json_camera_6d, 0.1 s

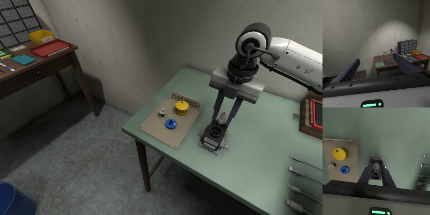R 204 36 531, 0 71 71, 80 42 -43, 34. L -660 64 -35, -79 -38 48, 61 -56 56, 128. Base. Head -12 45. Camera 488, 0 -71 -71
{"right": {"position": [0.204, 0.036, 0.531], "rotation": [0.603, -0.565, 0.563, 0.798, 0.424, -0.429], "gripper": 0.034}, "left": {"position": [-0.660, 0.064, -0.035], "rotation": [-0.052, -0.739, -0.672, 0.609, -0.557, 0.565], "gripper": 0.128}, "base": [0.000, 0.000, 0.000], "head": [-0.208, 0.784]}

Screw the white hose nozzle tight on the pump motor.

{"right": {"position": [0.204, 0.036, 0.531], "rotation": [0.158, -0.699, 0.697, 0.987, 0.110, -0.114], "gripper": 0.034}, "left": {"position": [-0.660, 0.064, -0.035], "rotation": [-0.053, -0.739, -0.672, 0.609, -0.557, 0.565], "gripper": 0.128}, "base": [0.000, 0.000, 0.000], "head": [-0.208, 0.784]}
